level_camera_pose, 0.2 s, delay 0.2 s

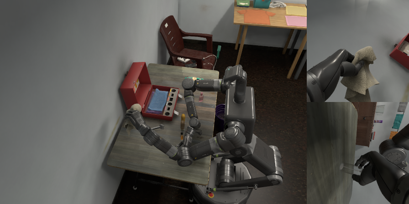R 114 1466 984, -77 61 -17, 20 -2 -98, 26, tips 15 26 124, 22 68 126, 4 67 125, -13 58 120, -27 62 109. L -181 1128 1014, -59 54 60, 24 83 -51, 0, tips 37 -56 116, 17 -62 126, 5 -47 122, -12 -50 122, -27 -52 109. Base. Camera 2257, -3 71 71, 100 4 0
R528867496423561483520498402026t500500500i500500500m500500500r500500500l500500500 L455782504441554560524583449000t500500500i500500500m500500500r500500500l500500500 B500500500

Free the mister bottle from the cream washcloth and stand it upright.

R528867496423561483520498402012t504535486i498477492m501489496r500500499 L456781505441551563519584450000t486479487i503529488m500504498
